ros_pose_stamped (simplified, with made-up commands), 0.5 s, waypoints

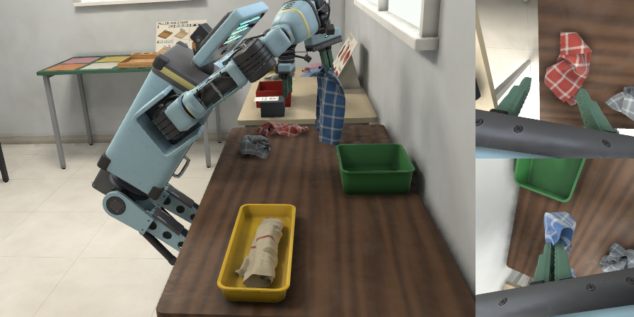R 578 -93 323, 21 2 -98, -83 -52 -19, 3. L 436 284 161, 1 0 -100, -19 -98 0, 70. Base. Camera 475 -1737 645, -12 93 -35, 99 11 -6
right_pose: {position: {x: 0.5779, y: -0.0932, z: 0.3231}, orientation: {x: -0.867, y: 0.487, z: -0.089, w: 0.059}}
right_gripper: {position: 0.0034}
left_pose: {position: {x: 0.4357, y: 0.2837, z: 0.1609}, orientation: {x: -0.995, y: 0.098, z: -0.003, w: 0.001}}
left_gripper: {position: 0.0703}
base: {forward: 0.0000, left: 0.0000, turn_left: 0.000}

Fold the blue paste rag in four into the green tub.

right_pose: {position: {x: 0.6101, y: -0.1727, z: 0.3255}, orientation: {x: -0.783, y: 0.607, z: -0.104, w: 0.088}}
right_gripper: {position: 0.0037}
left_pose: {position: {x: 0.4361, y: 0.2836, z: 0.1609}, orientation: {x: -0.995, y: 0.102, z: -0.002, w: 0.002}}
base: {forward: 0.0000, left: 0.0002, turn_left: 0.000}
